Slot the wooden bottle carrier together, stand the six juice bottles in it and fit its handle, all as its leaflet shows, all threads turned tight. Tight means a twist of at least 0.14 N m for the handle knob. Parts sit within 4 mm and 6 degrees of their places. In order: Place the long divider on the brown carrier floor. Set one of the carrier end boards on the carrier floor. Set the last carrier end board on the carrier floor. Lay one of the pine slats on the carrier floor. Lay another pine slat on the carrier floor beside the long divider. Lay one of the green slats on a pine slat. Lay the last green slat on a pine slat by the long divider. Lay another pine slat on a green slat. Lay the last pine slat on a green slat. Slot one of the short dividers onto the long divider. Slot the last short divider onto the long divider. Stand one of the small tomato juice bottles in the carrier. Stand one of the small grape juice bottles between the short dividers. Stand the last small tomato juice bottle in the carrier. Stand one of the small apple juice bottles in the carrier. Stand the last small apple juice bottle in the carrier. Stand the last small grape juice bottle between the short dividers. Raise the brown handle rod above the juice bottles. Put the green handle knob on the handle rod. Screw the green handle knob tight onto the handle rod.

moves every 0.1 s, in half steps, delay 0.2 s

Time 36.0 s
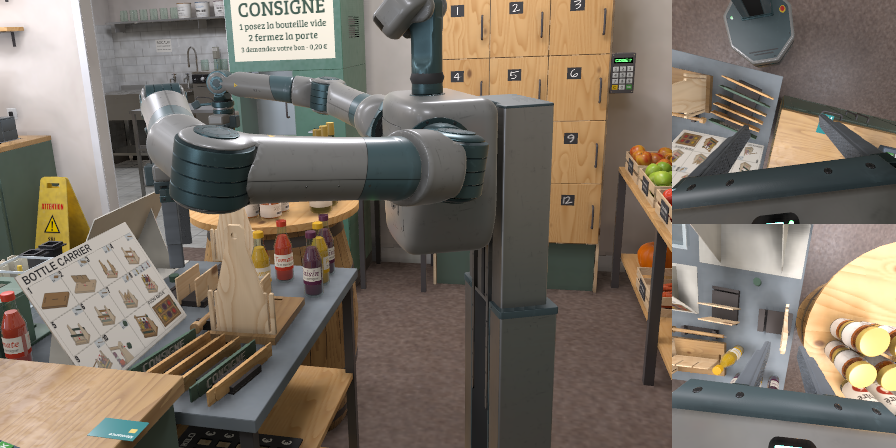C516 R412599764500600500525500597050e494543742 L427593539500600500512500401128e461539463

hold
R501496497
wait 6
R505512497
R505528497
R505552497
R503570498
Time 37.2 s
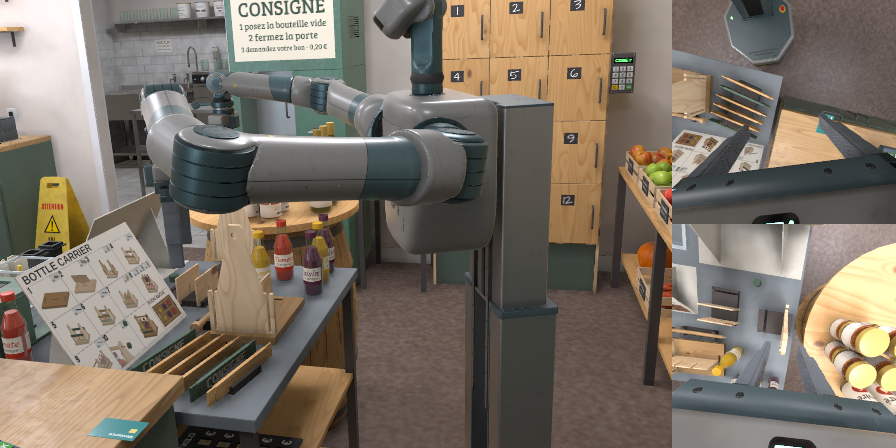C516 R412600764500600500525500597050e494543742 L427593539500600500512500401128e461539463

R503580498
R503584498
R503586498
R502586496
R503582498
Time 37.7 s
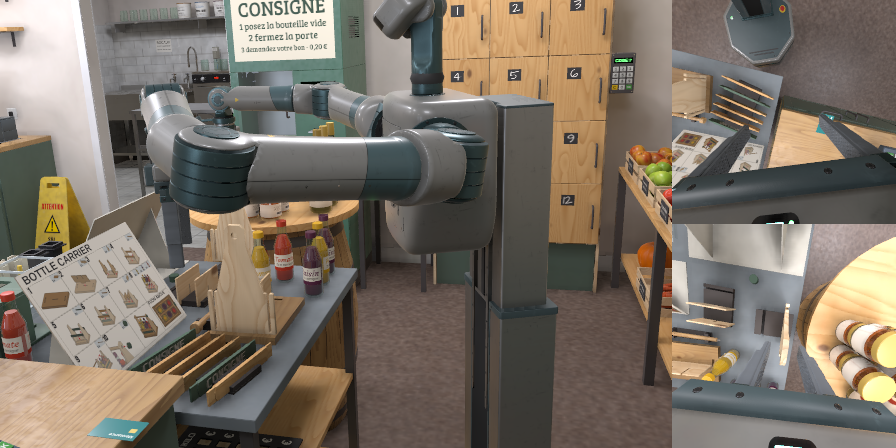C516 R412614764500600500525500597050e495548743 L427593539500600500512500401128e461539463

R503576498
R503558498
R503540498
R502520496
R502508496
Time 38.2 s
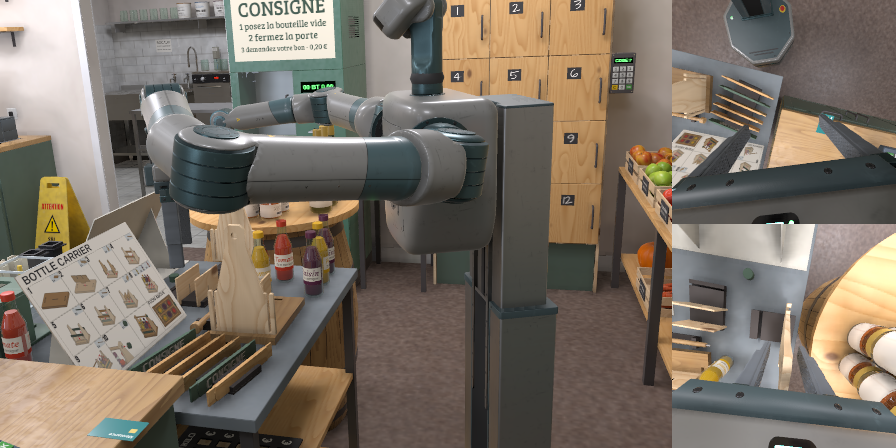C516 R412630764500600500525500597050e494551743 L427593539500600500512500401128e461539463

hold
hold
R503498498498500501460
R502498499500500500460
R502496499500500500460
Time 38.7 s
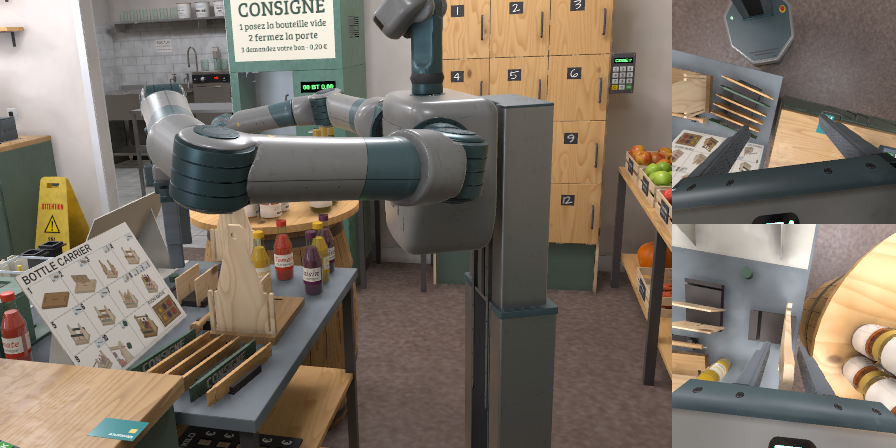C516 R412632764500600500525500597050e494551743 L427593539500600500512500401128e461539463

R502496499500500500488
hold
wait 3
R502484496
R501468495
R501448486
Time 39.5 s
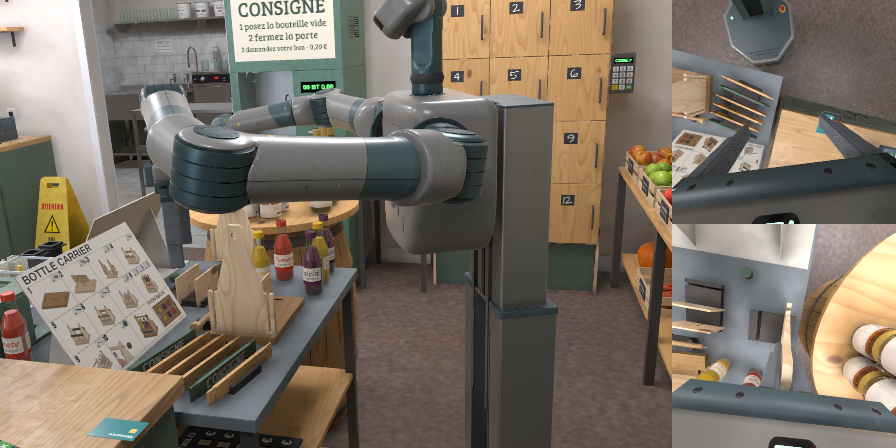C516 R412632764500600500525500597010e494551743 L427593539500600500512500401128e461539463

R496434470
R486428438e492478495
R479426410e489474493
R471428389e477470488
R469430379
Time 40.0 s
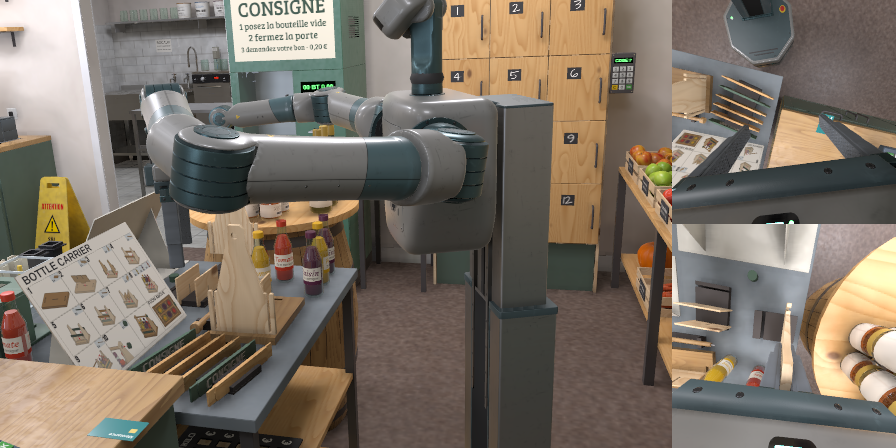C516 R410622759500600500525500597010e494548743 L427593539500600500512500401128e461539462

R467430375
R469430374
R472430375
R475432373
R487438370
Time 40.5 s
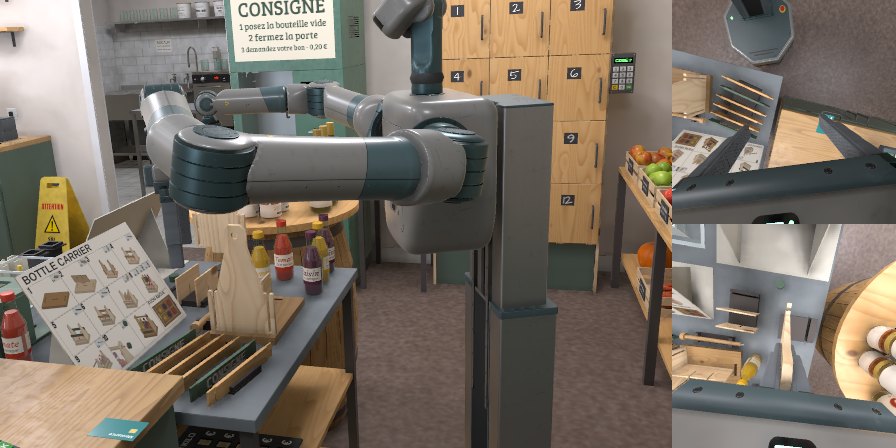C516 R404609735500600500525500597010e489543740 L427593539500600500512500401128e461539463

R508448369e473470481
R539466374500498500500
R568486384
R595508401
R611526417
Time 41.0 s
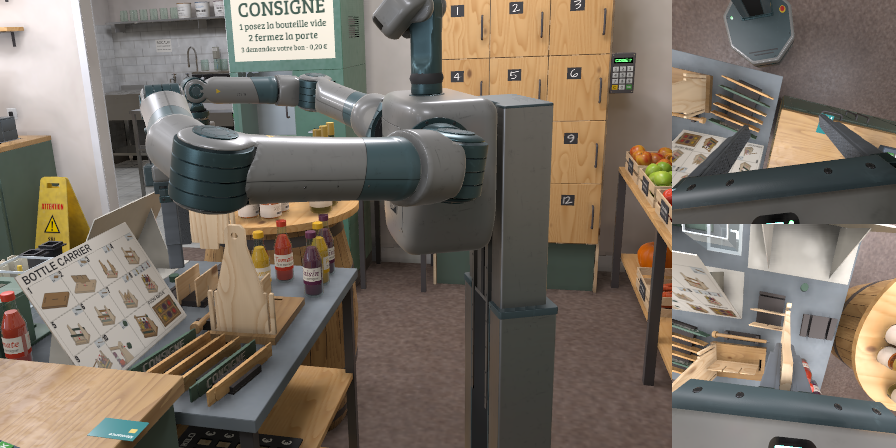C516 R404599711500600501524499597010e486539738 L427593539500600500512500401128e461539463

R621536430
R625542437
R627544440
R627544440
R626548441
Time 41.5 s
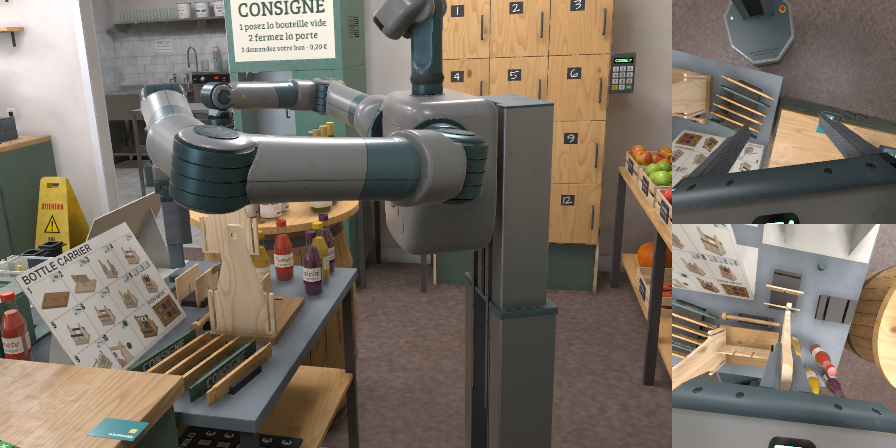C516 R425605695499600501524499597010e497545743 L427593539500600500512500401128e461539463

R618552441
R589564447
R552574455
R524570469
R509556483e488500496
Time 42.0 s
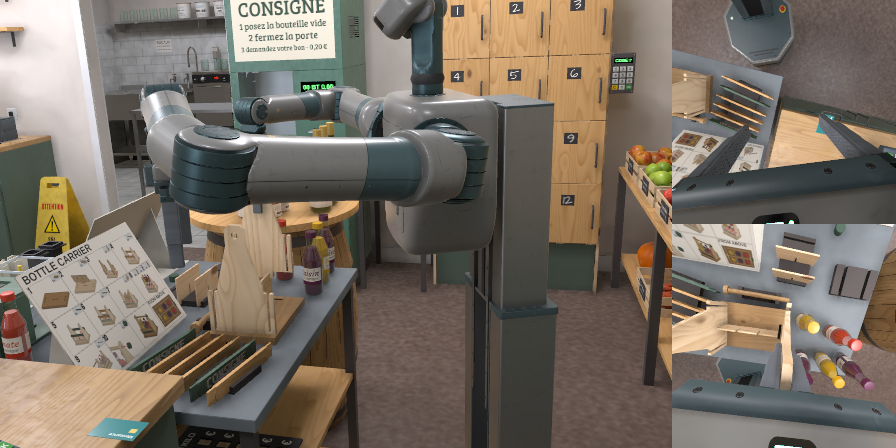C516 R446616684499600501524500597010e504551746 L427593539500600500512500401128e461539463

R505534492
hold
hold
hold
hold
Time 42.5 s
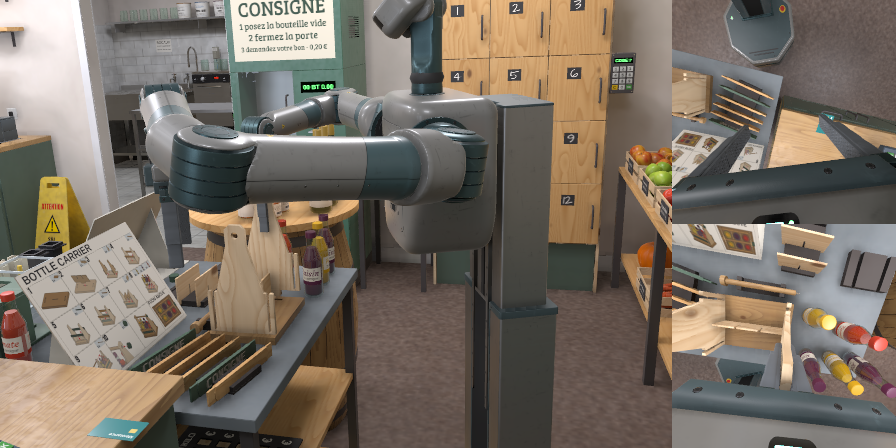C516 R448626682500600500524500597010e503551746 L427593539500600500512500401128e461539463

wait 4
R503498498500498500500
R503502498
R503506498
R503510498
R503512498
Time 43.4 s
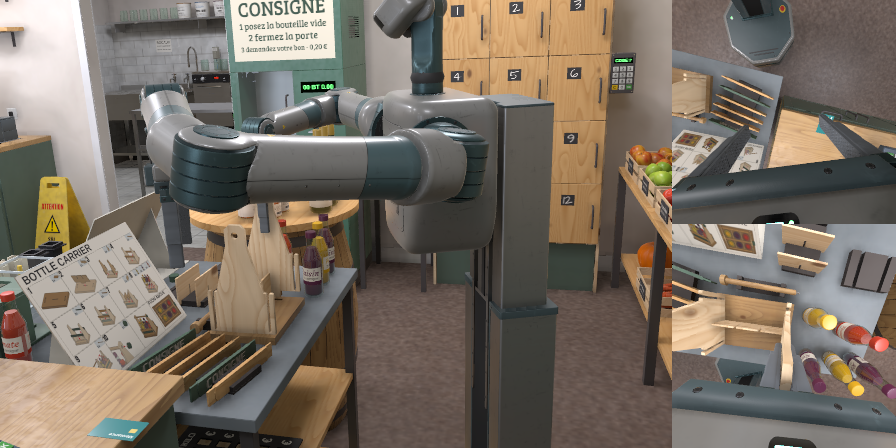C516 R448626682500600500523500597010e503551746 L427593539500600500512500401128e461539463

R502512499
R502512499
R502512499
R502496499
R502496499
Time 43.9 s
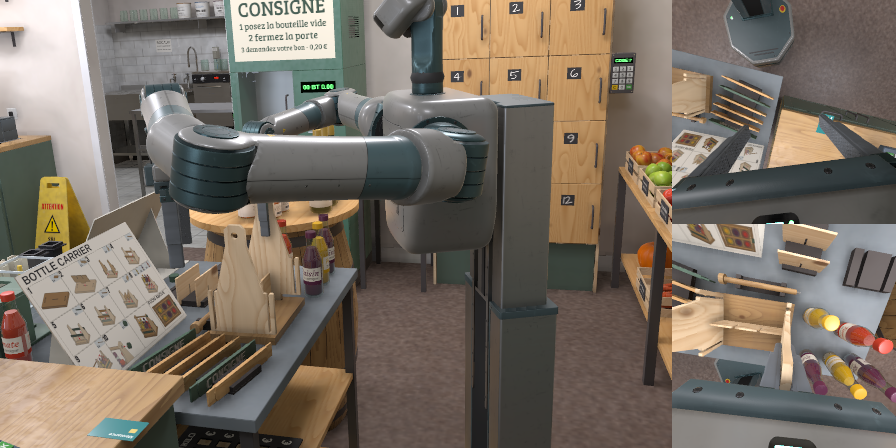C516 R448628682500600500523500597010e503551746 L427593539500600500512500401128e461539463

hold
hold
hold
hold
hold
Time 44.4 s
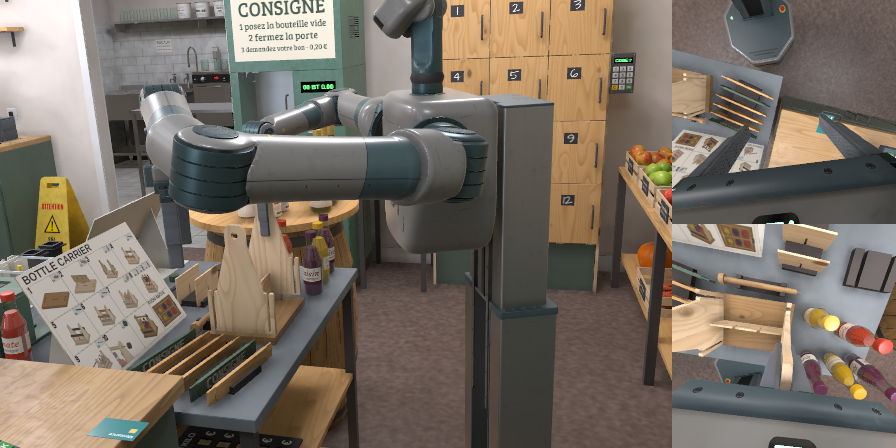C516 R448628682501600500523500597010e503552746 L427593539500600500512500401128e461539463

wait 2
R502498499501500502500
hold
R503498498
hold
R504498500
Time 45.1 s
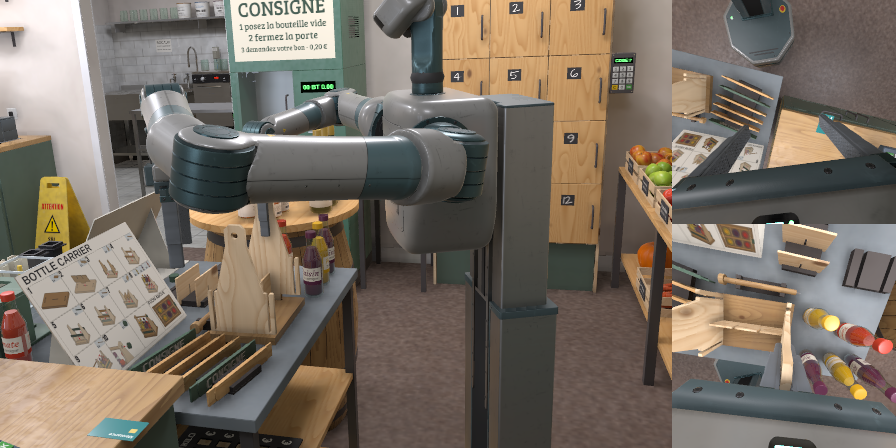C516 R448628682500600500523500597010e503552746 L427593539500600500512500401128e461539463

R503498501
R504498502
R503498505
R505500504
R504504502
R502508499
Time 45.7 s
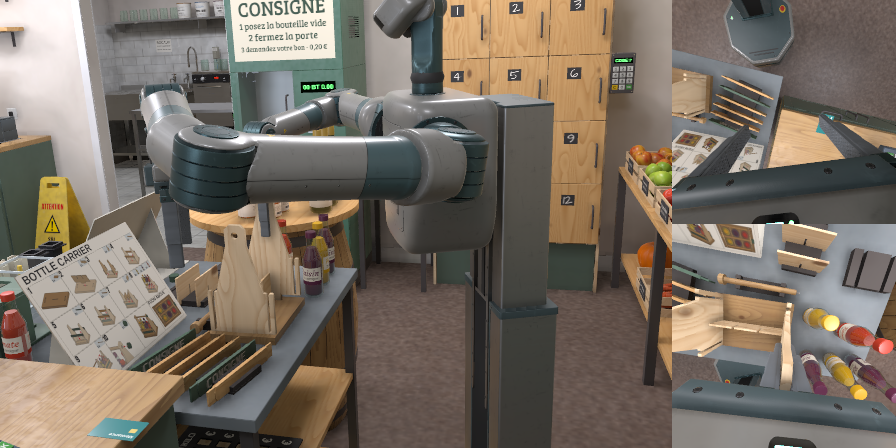C516 R448629682500600499523501597010e505552746 L427593539500600500512500401128e461539463

R501512497
R501514497
R501512495
R502512496
R502508496
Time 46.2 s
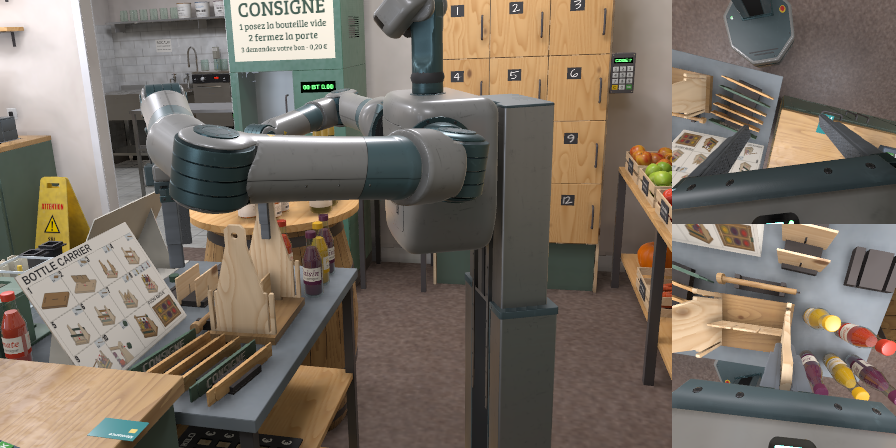C516 R448631682500600499523501597010e504552746 L427593539500600500512500401128e461539463

hold
hold
hold
R502498499500500500530
hold
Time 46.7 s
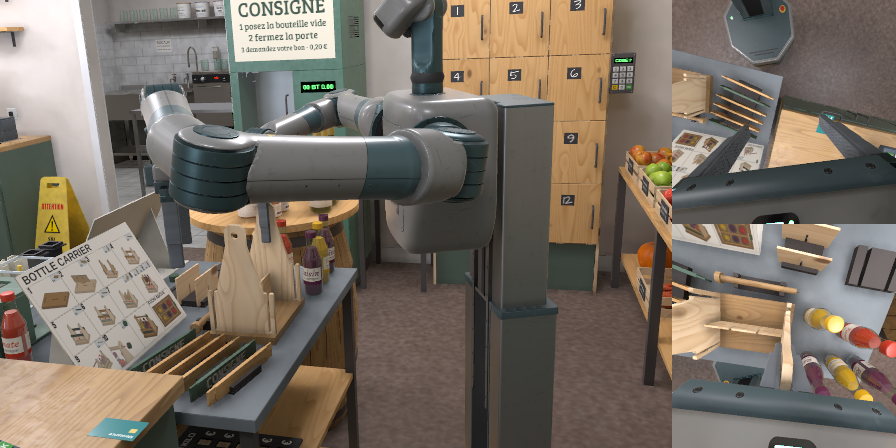C516 R448633682500600500523500597010e503552746 L427593539500600500512500401128e461539463

hold
hold
hold
hold
hold
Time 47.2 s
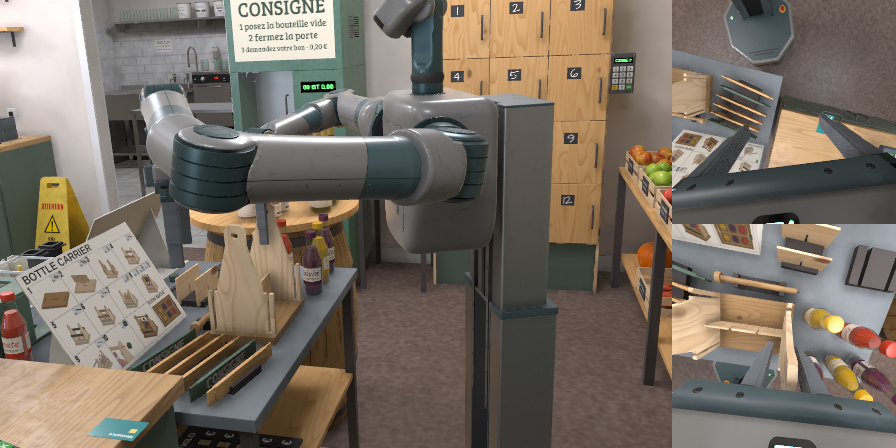C516 R448633682500600500523500597040e503552746 L427593539500600500512500401128e461539463

hold
hold
hold
hold
hold
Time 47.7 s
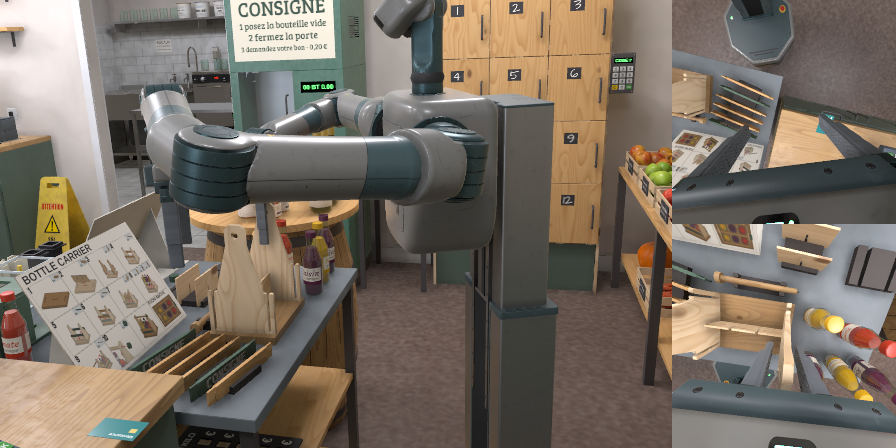C516 R448633682500600500523500597040e503552746 L427593539500600500512500401128e461539463

R502482496
R502464496
R502440496
R502424499
R503414498
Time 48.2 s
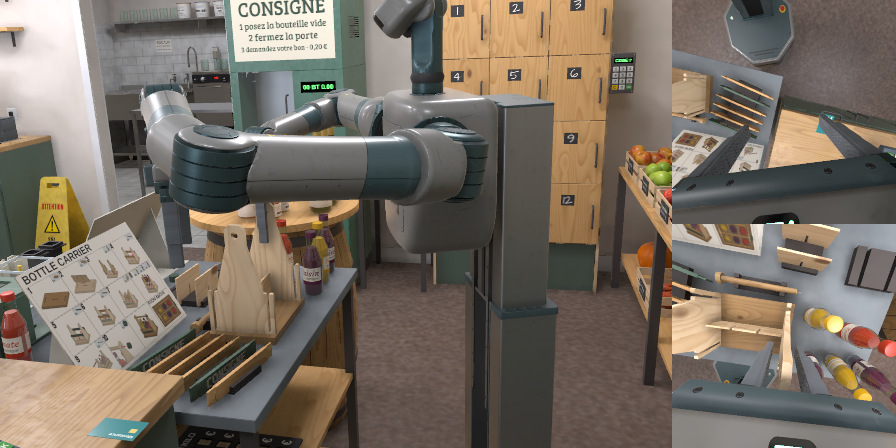C516 R448630682500600500523500597040e503552746 L427593539500600500512500401128e461539463

R503410498
R503410498
R502410499
R502406499
R503402498
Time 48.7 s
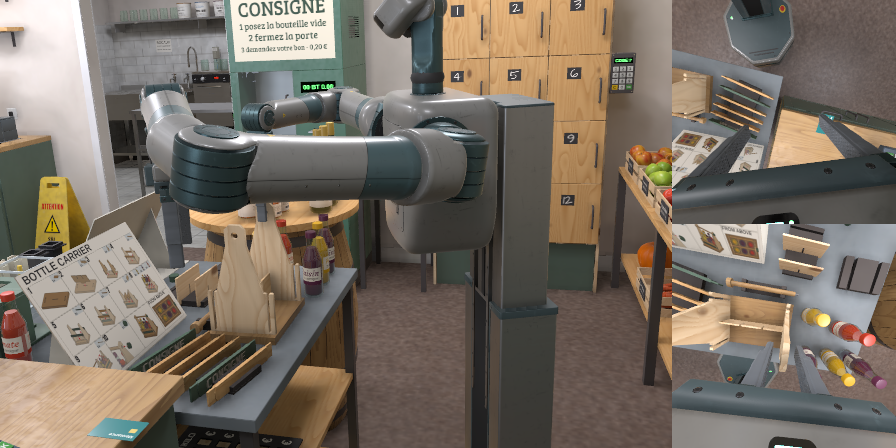C516 R448613682500600500523500597040e504549746 L427593539500600500512500401128e461539463

R503402498
R503408498e483468491
R503434498
hold
hold
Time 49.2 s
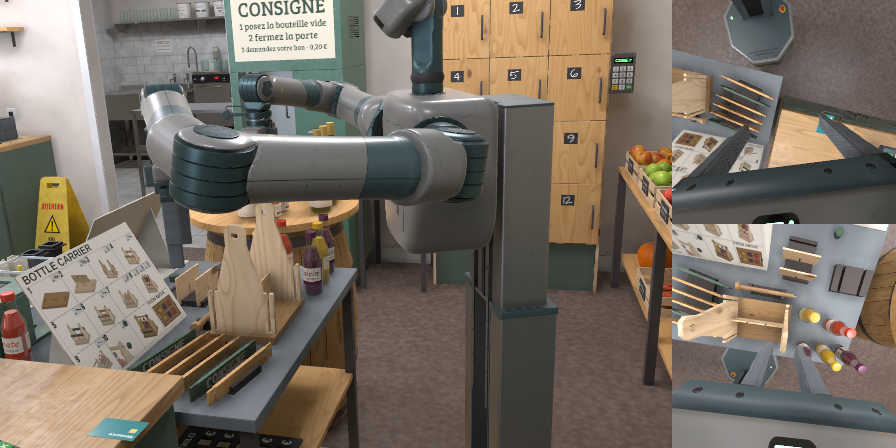C516 R448595682500600500523500597040e502545745 L427593539500600500512500401128e461539463

hold
hold
hold
B500505496
B501513490
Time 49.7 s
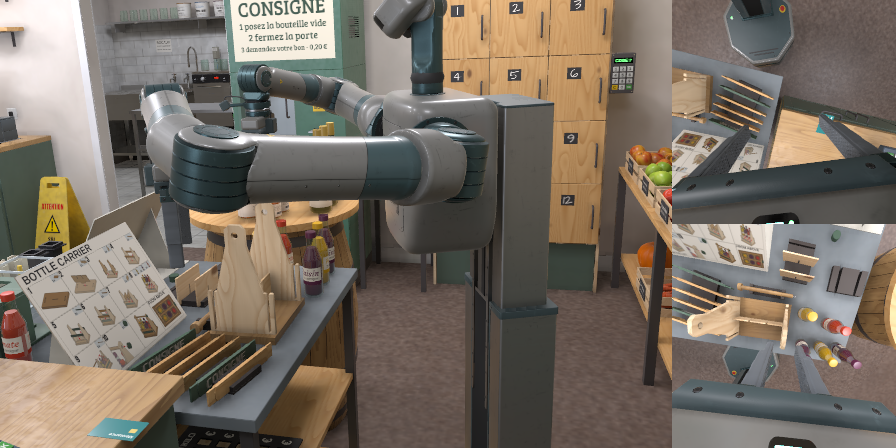C516 R448592682500600500523500597040e502544745 L427593539500600500512500401128e461539463

B502523483
B503533477
B504542470
B505549464
B505555459
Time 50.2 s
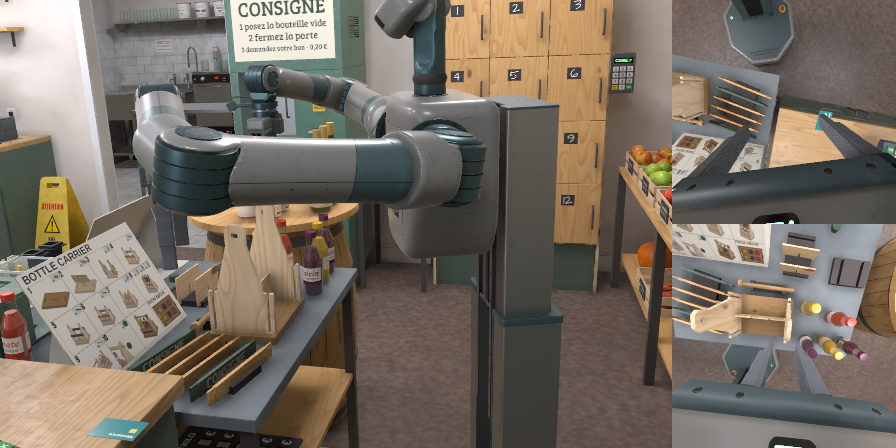C516 R455592676500600500530500595040e513544735 L424593535500600500505500400128e453539456

B506561455
B507566451
B508569449
B508571448
B508571447
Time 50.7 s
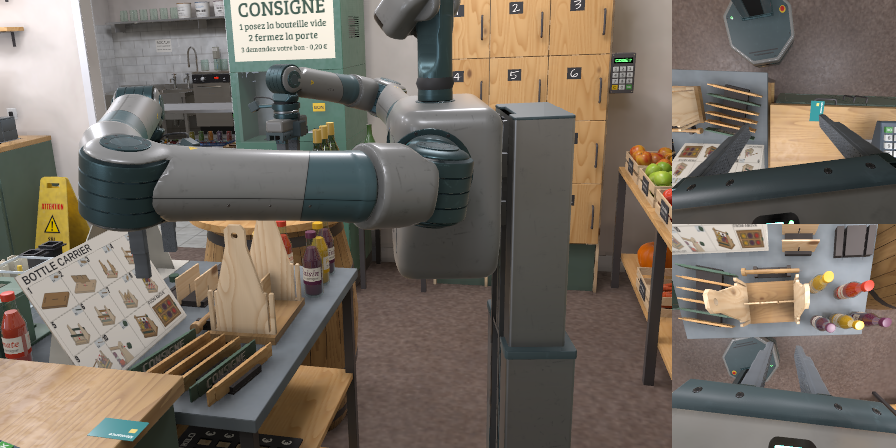C516 R471592659500600500545500589040e538544708 L417593526500600500489500401128e432539443

B507570448
B507568450
B507564453
B506559456
B505553461
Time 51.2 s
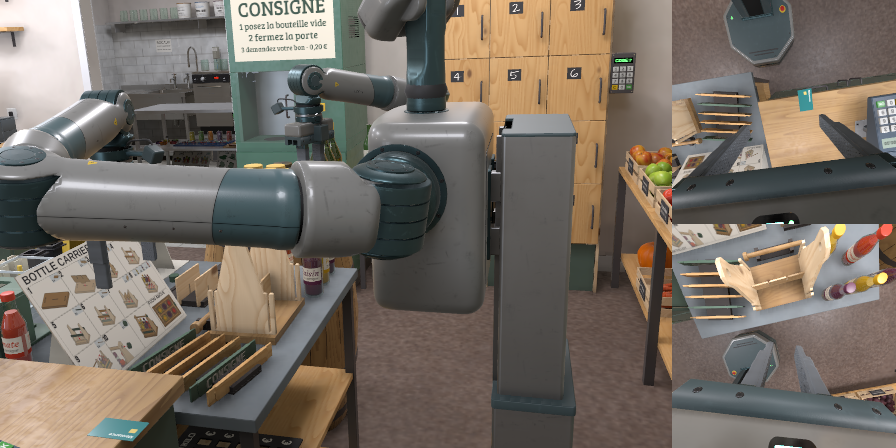C516 R485592637500600500561500579040e560544673 L407593516500600500470500404128e407539433

B504546466
B504538472
B503529478
B502519485
B500509493
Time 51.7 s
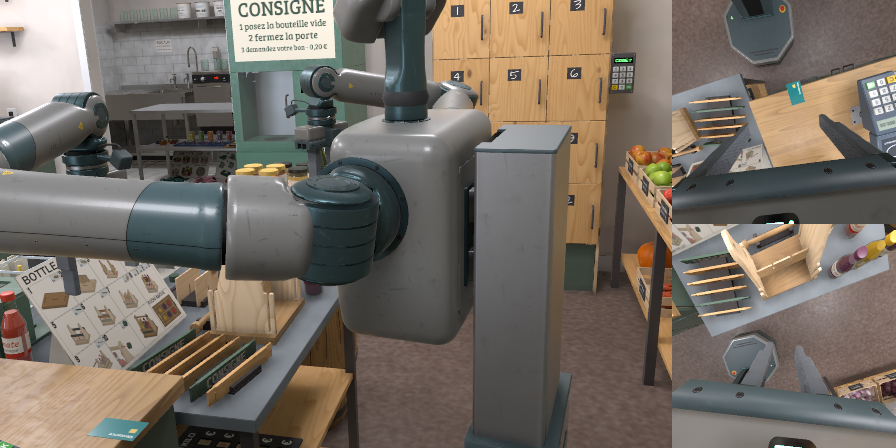C516 R491592622500600500570500571040e570544649 L400593511500600500459500409128e390539428

hold
hold
hold
hold
hold
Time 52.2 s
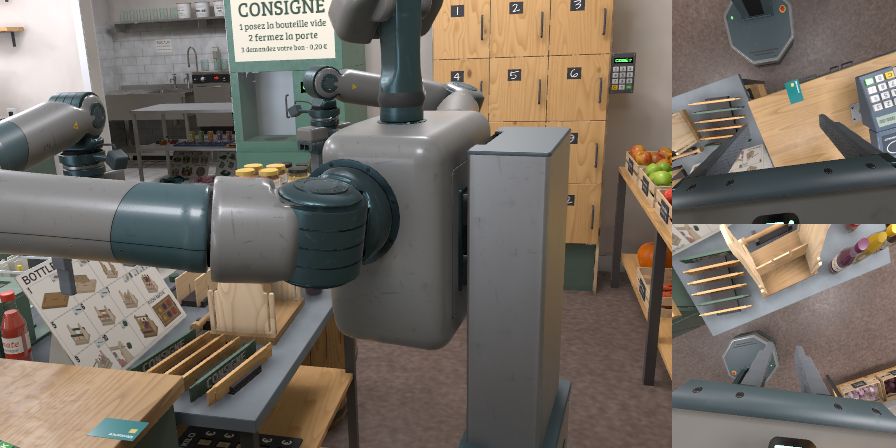C516 R493593622500600500571500571040e571544647 L400593512500600500458500409128e388539428

hold
hold
hold
R483514491500508500494
R459532482500518500500
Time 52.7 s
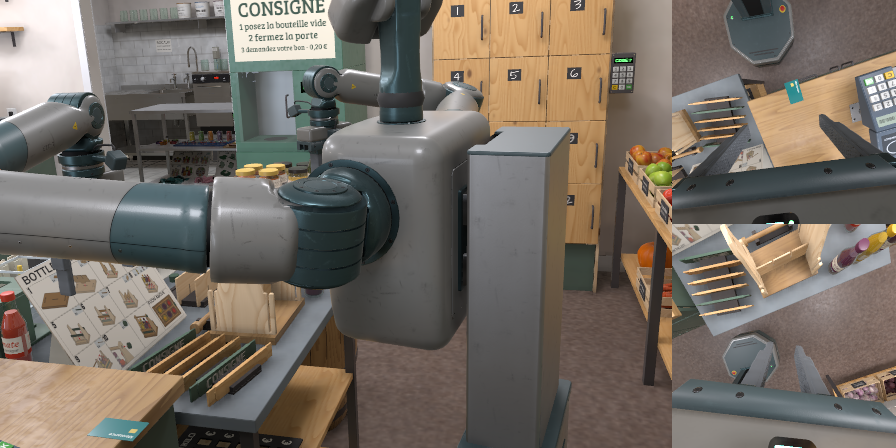C516 R492592621500600500571500571040e571544647 L399593511500600500458500409128e388539428

R432554473500530500500
R414570465500538500500
R403580463500544500500
R399584460501546502500
R396586459501546502500e375486505
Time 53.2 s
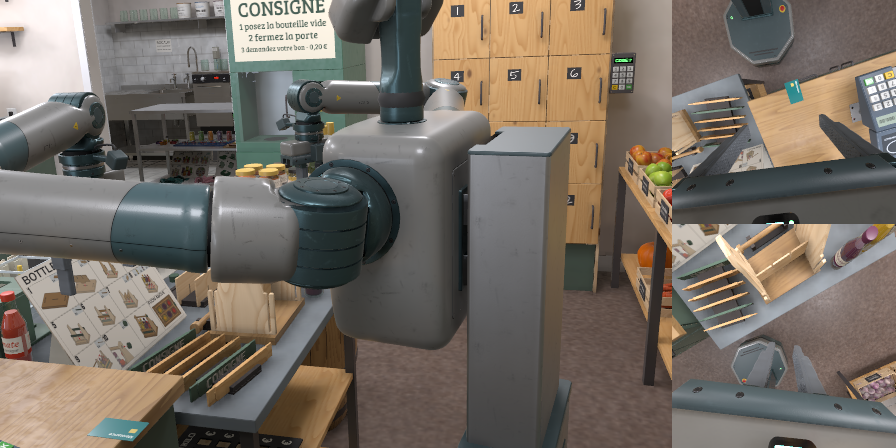C516 R480603617501600500583500556034e558541649 L399593511500600500458500409128e388539428

R396586459501546502500
R396586459501546502500
R396586459499548503500
R395586460499548503500
R394586459499548503500
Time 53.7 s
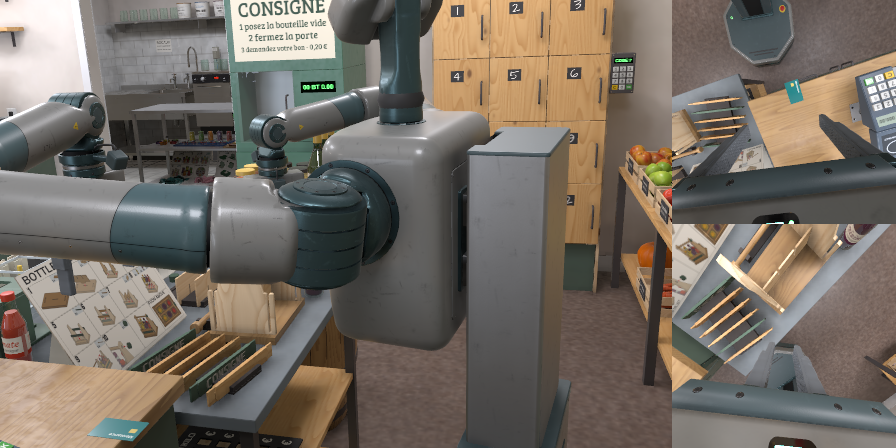C516 R459620610501600500596499528034e533539649 L399593511500600500458500409128e388539428

R394588459501548502500e370526473
R395588460501548502500
R395586460501546502500
R395586460502546503500
R395586460502546503500
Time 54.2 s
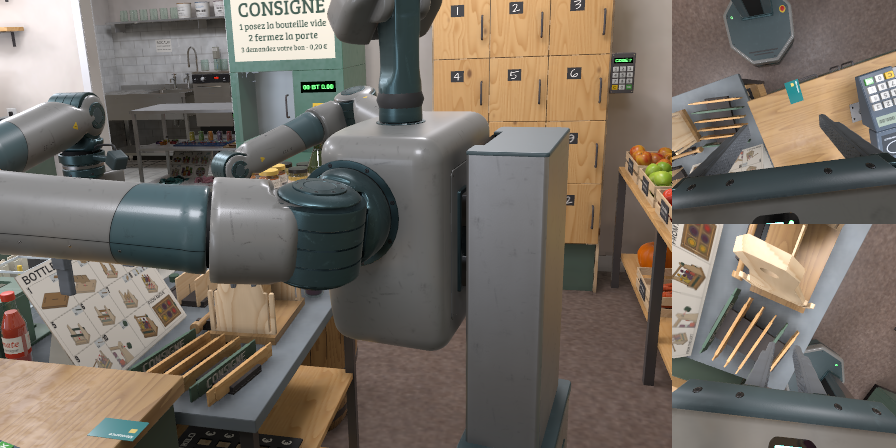C516 R439638602501600500600499495034e508545644 L399593511500600500458500409128e388539428

R395586460502548503500
R395586460501548502500
R400584462499546503500
R424576471499534503500e423552448
R455562483
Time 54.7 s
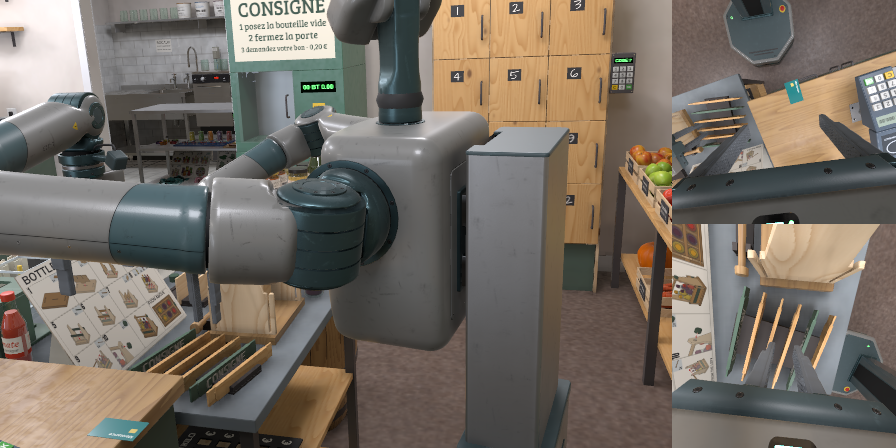C516 R418655595501600500593499464034e486556634 L399593511500600500458500409128e388539428

R480540493501510502500
hold
R499506498
hold
hold
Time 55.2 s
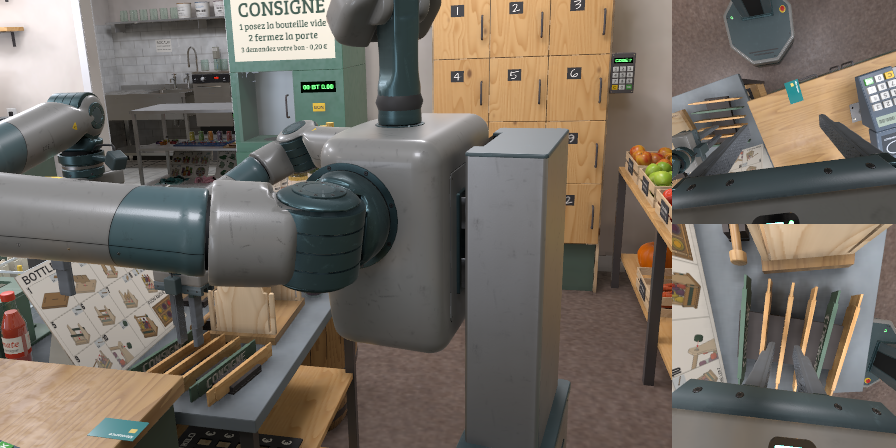C516 R412663593501600500590499456034e480560629 L399593511500600500458500409128e388540428

hold
hold
hold
R503498501
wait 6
R502512499
R502528499501500502500
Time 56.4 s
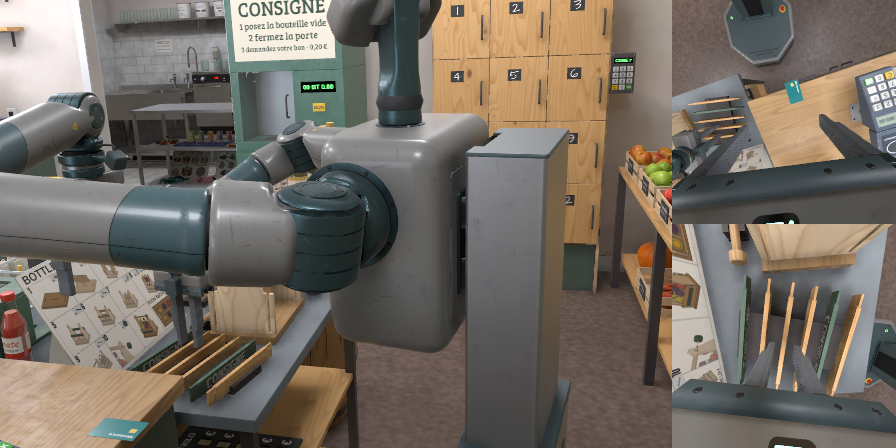C516 R412663593500600500590500456034e480561629 L399593511500600500458500409128e388540428

R502548499
R502556499
R501550497
R502538496
R502522499
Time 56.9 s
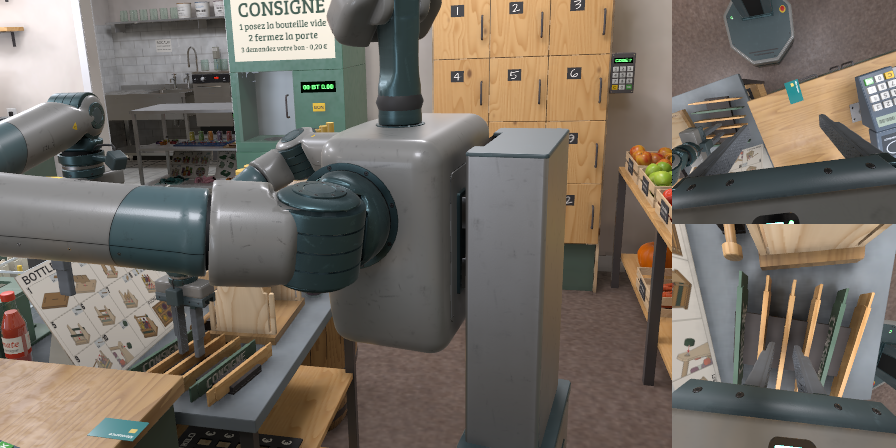C516 R412672593500600500590500456034e480566628 L399593511500600500458500409128e388540428

hold
hold
hold
R502498499500502500466
hold
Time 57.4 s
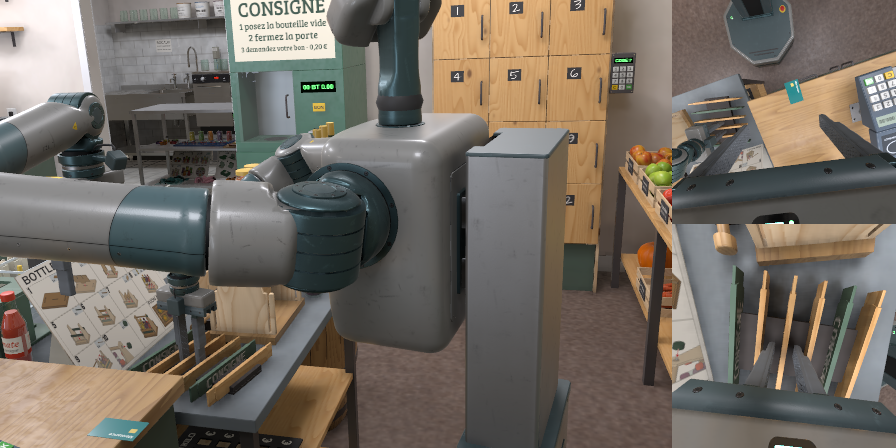C516 R412675593500600500590500456034e479568628 L399593511500600500458500409128e388540428

hold
hold
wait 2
R502484499
R502468499
R502446499500498500500
